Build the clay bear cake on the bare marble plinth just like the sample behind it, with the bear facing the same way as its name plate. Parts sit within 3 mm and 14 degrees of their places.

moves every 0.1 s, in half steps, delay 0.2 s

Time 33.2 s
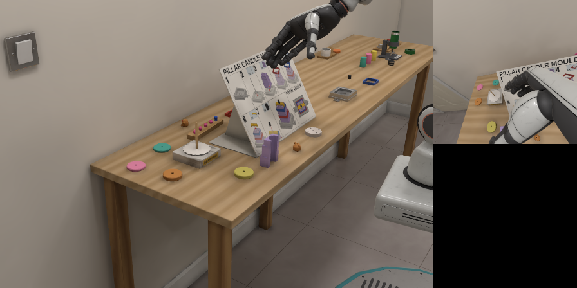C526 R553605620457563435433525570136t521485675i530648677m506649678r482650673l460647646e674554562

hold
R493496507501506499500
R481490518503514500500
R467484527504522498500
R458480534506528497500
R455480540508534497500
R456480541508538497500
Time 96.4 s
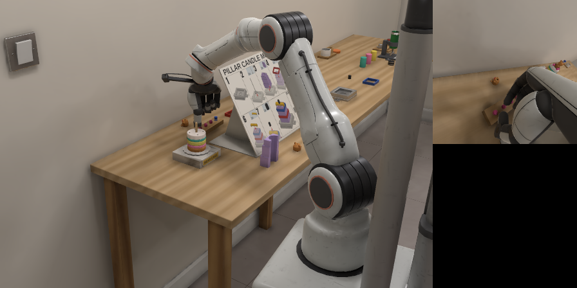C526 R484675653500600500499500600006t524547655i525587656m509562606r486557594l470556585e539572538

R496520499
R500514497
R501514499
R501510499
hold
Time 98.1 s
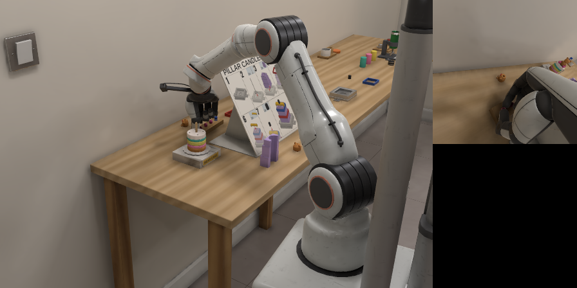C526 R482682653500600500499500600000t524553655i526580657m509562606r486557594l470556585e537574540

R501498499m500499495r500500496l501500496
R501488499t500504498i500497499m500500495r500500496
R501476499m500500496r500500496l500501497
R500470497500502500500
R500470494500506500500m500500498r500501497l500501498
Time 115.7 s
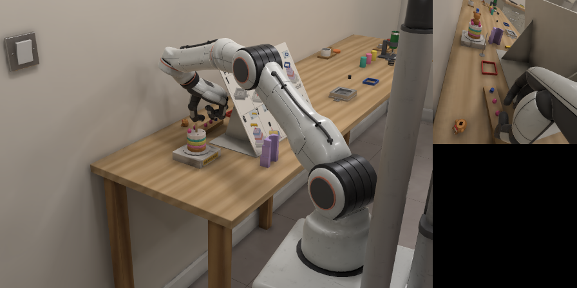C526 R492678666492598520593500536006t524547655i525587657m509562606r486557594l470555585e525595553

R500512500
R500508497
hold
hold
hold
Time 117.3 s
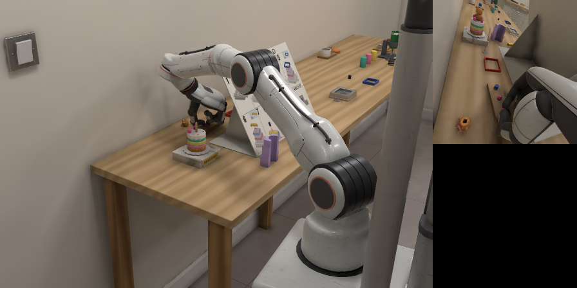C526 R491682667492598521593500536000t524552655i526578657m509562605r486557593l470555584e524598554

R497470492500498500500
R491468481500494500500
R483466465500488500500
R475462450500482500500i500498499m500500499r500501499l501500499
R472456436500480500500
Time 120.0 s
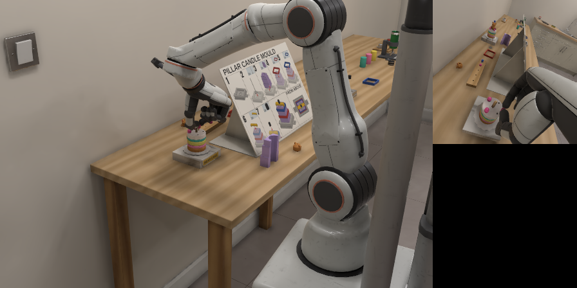C526 R487658607484597516570500572000t524552654i526578657m510562597r486559586l470557578e549555507

hold
R500508503
R497516506
R497518506
R499512504
R501508501
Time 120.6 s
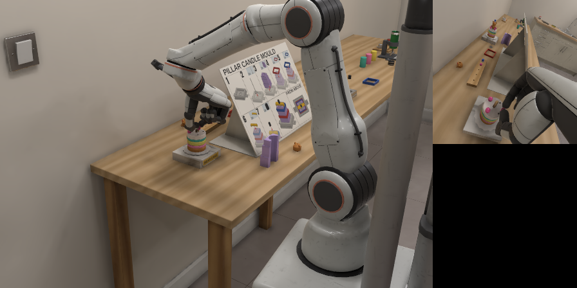C526 R487660608484597516570500572000t524552654i526578657m510562597r486559586l470557578e548556508

R501508499
R501510499
R501510499
R499506499
hold
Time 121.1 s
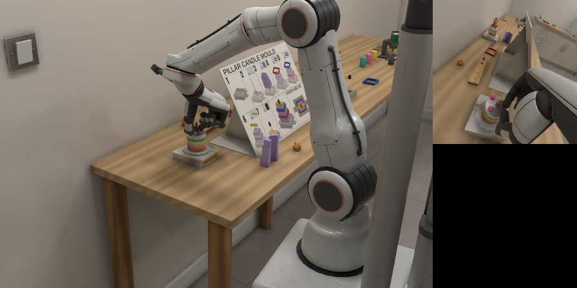C526 R487663609484598516570500572000t524552654i526578657m510562597r486559586l470557578e546556509

R499498499
hold
hold
hold
Rt500501500i500499500
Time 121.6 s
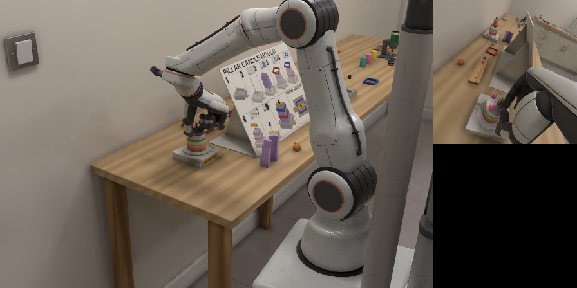C526 R486664609484597516570500572000t524552654i526578657m510562597r486559586l470557578e546557510

Rt499500500i500499500
Rt500499500i500501500
Rt500498500i500502500
Rt501497500i500503500
Rt500495500i499507500m500500503r500499503l500499502
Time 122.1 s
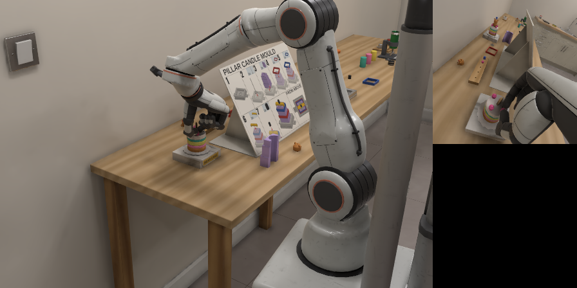C526 R486664609484597516570500572000t524551655i526578657m510562597r486559586l470557578e546557510

Rt500497500m500499504r500498504l500498503
Ri499505500m499499505r500498504l501498504
Rm499500503r500500503l501500502
Rm500500503r500500503l501500502
R500492500m500501503l500500502
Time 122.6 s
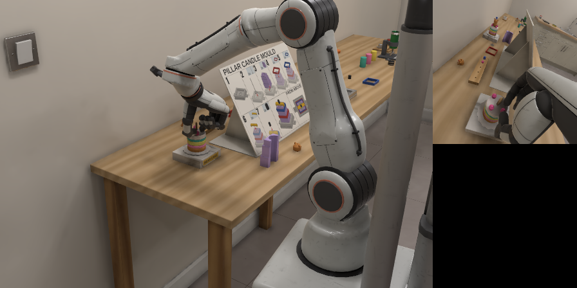C526 R486664609484597516570500572005t524547655i525586657m509561602r486557591l470555582e546557510

R500480500r500500502l500500502
R501468499
R501462499
R501470499
R501486499
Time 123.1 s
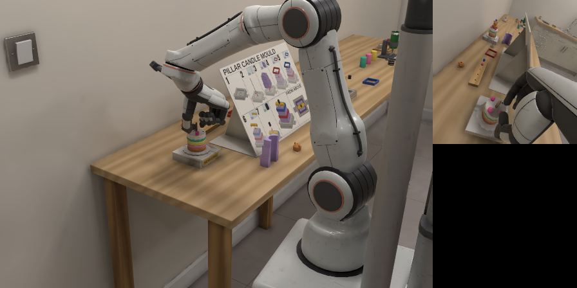C526 R486659609484597516570500572006t524547655i525587657m509562605r486557594l470555584e547556509

hold
hold
R501494501
R501482501e500484500
R501466499e500466500
R501454499e501456499
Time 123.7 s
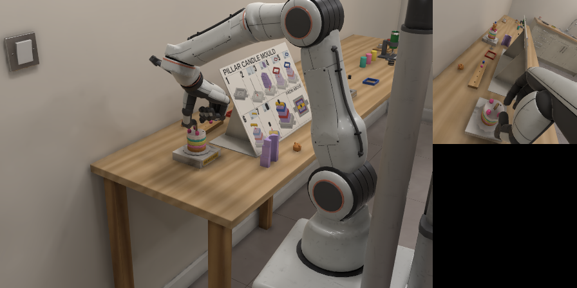C526 R486656609484597516570500572006t524547655i525587657m509562605r486557594l470555584e548556508

R501446499e503456497
R501448499e503458497
R501458499e500460500
R501460499e500460500
R503460500e500460500
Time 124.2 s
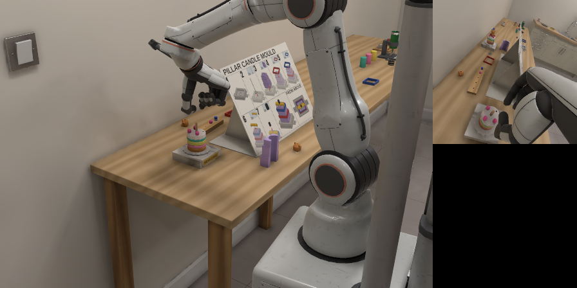C526 R486644609484597516570500572006t524547655i525587657m509562605r486557594l470555584e548545507

R501462501e500460500
R500470500e497460503
Re497474503
hold
hold
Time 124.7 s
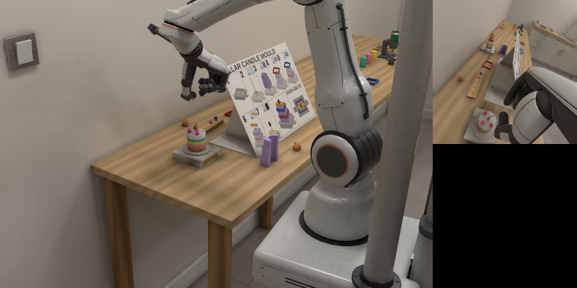C526 R486634609484597516570500572006t524547655i525587657m509562605r486557594l470555584e548534508

R503496500
hold
R501498501
R491506516
R479516538
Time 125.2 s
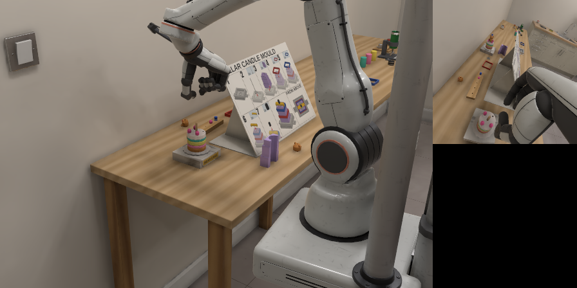C526 R486634609484597516570500572006t524547655i525587657m509562605r486557594l470555584e548533508

R467526559
R462532574500502500500
R461542584501508501500
R467550586504518504500
R492556582507526504500
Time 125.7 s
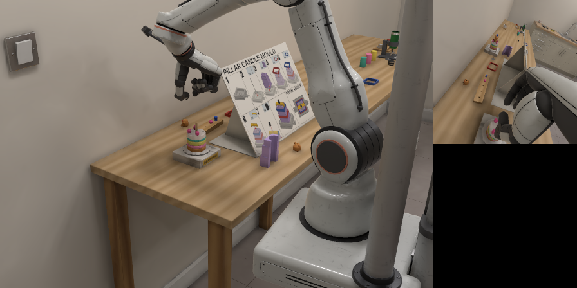C526 R479639621485598515570500571006t524547655i525587657m509562605r486557594l470555584e539539518

R518560581509532505500
R537560578509536505500
R547558576509538502500
R551556574509538502500
R551558574509536502500
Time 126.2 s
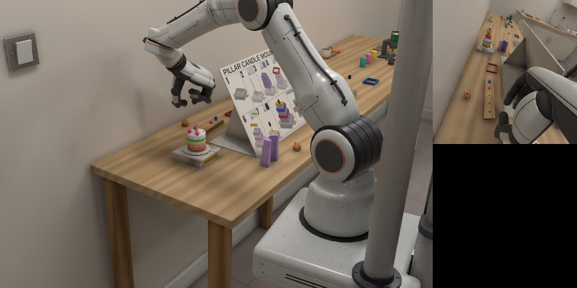C526 R479655644487597522586500552006t524547655i525587657m509562605r486557594l470555584e526556537

R548556572509534502500
R544552565509532502500
R536542552506526503500
R527530539504520501500
R515514522504512501500
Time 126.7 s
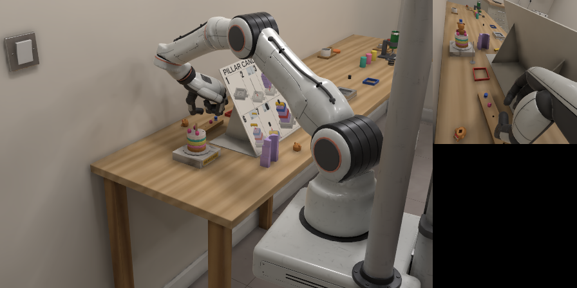C526 R493671665494595531598500520006t524547655i525587657m509562605r486557594l470555584e522577554

hold
hold
hold
hold
hold
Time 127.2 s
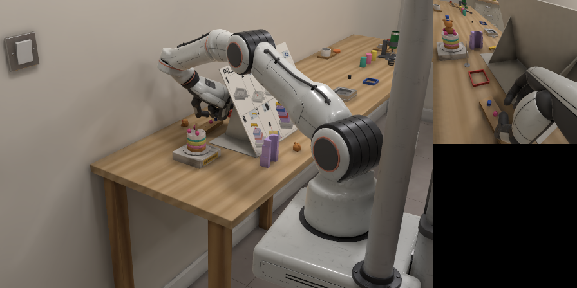C526 R496675670496594534599500510006t524547655i525587657m509562605r486557594l470555584e522586559

hold
R501496496
hold
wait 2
R499512510
R497528521
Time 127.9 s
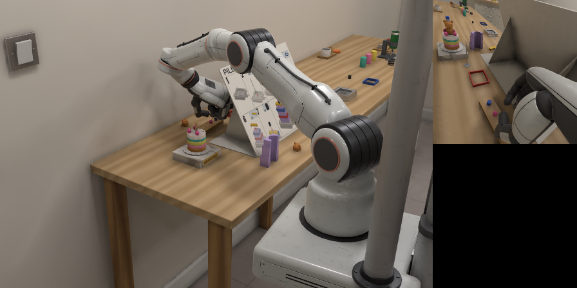C526 R496675670496594534599500510006t524547655i525587657m509562605r486557594l470555584e522586558

R497536519
R499530510
R500520503
R500514500
hold
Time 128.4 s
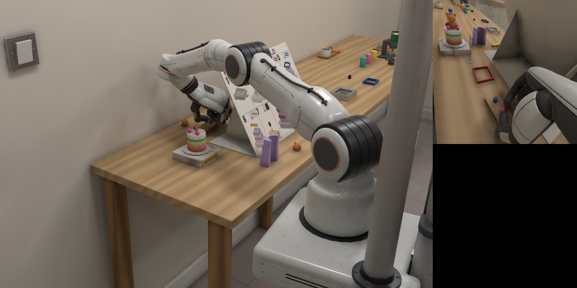C526 R495681674496594533599500510006t524547655i525587657m509562605r486557594l470555584e521595561

hold
R501496499
R501490499i500499500
R501488499
hold
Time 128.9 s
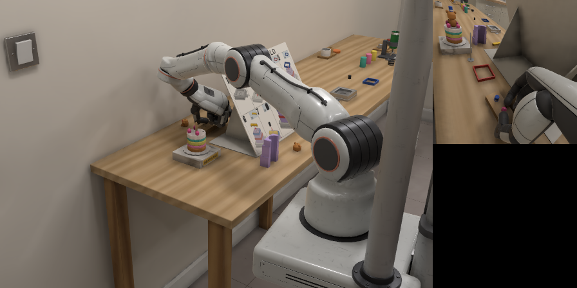C526 R495683674496594534599500510006t524547655i525587657m509562605r486557594l470555584e521596562

hold
hold
R501500496t500505500i501495500
hold
Ri500495500
R501496499t500503500i500495500
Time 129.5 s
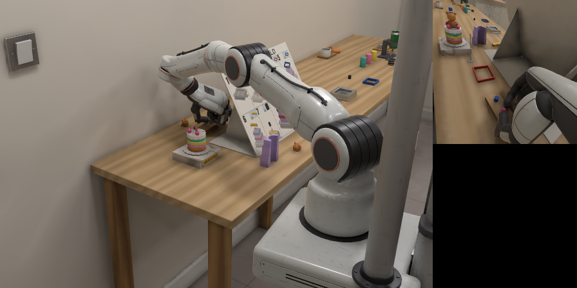C526 R495683674496594534599500510002t524549655i526584657m509562605r486557594l470555584e521596561

Rt500503500i500495500
Rt500503500i501495500
Rt500500499i500498499
Rt500501499i500498498m500500497r500501497l500501497
Rt500503498i500497498m500500495r500500496l501500496
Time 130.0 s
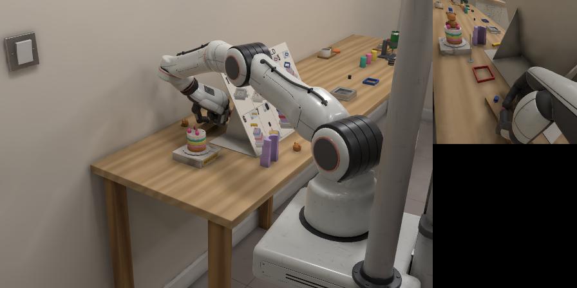C526 R495682674496594534599500510000t524553655i526579658m509562605r486557594l470555584e521595561

R501496499r500500496l501501496
R501486499t501503499m500500496r499500496l500501497
R501476499m500500497
R498470496500496500500t501503499m500500497r500501497l500501498
R494468495500490500500
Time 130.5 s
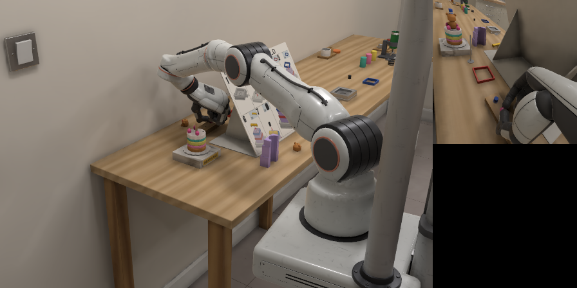C526 R495681674496594534599500510000t524553655i526578657m509562599r486557588l470557579e521595561

R488468492500482500500
R485470489500476500500
R481468485500468500500
R478462485500464500500
R475458485500464500500
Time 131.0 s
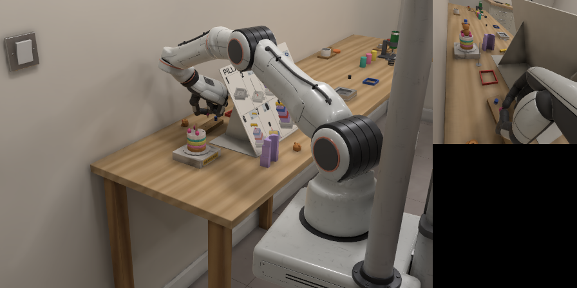C526 R492674673491594533597500526000t525553655i526578657m509562597r486558586l469557578e522584558

R475460485500464500500
R475460485500462500500
R477458484499462501500
R476452478500464503500
R475442471501464501500
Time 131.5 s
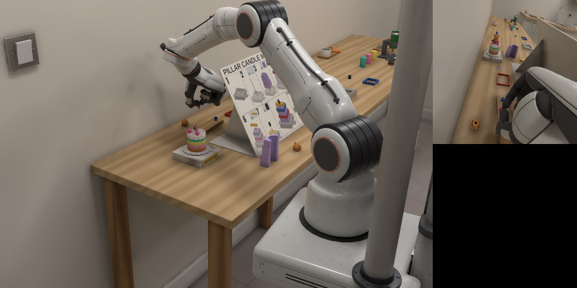C526 R485663669481594528581499558000t525553655i526578657m509562597r486558586l469557578e527567550

R472432463500462500500
R471426457499464501500
R471418449499466501500
R471412443499468501500
R471410440499470501500
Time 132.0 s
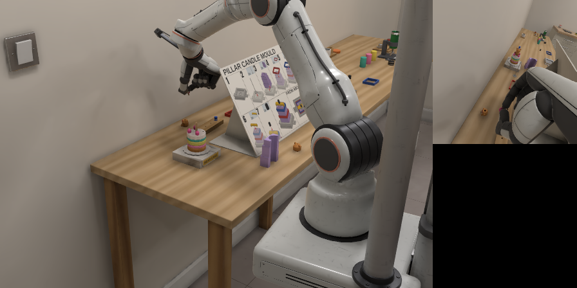C526 R477646660472594520557500582000t525553655i526578657m509562597r486558586l469557578e534552539

R475412439499474501500
R476416437500476500500
R479420432497476500500
R490434423497474500500
R503456414499474501500
